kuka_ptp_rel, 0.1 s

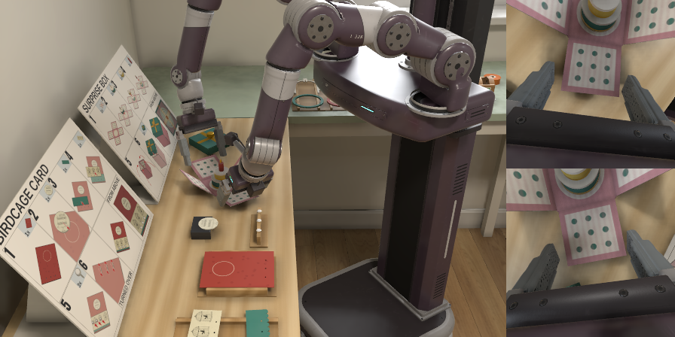R joints 19 55 12 96 46 34 29, 446 -229 830, 1 42 -91, 100 -2 1, 92. L joints -12 61 5 100 79 34 26, 449 -19 833, -1 -56 -83, -100 1 1, 92. Torso joints 739. Base. Camera 947 994 1592, -40 -75 -52, -88 48 -3

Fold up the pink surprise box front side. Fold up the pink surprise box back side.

R: PTP_REL {A1 1.49, A2 1.58, A3 -0.06, A4 -1.74, A5 0.88, A6 3.03, A7 -2.06}
L: PTP_REL {A1 0.20, A2 0.38, A3 0.14, A4 -0.31, A5 0.13, A6 0.01, A7 -0.40}
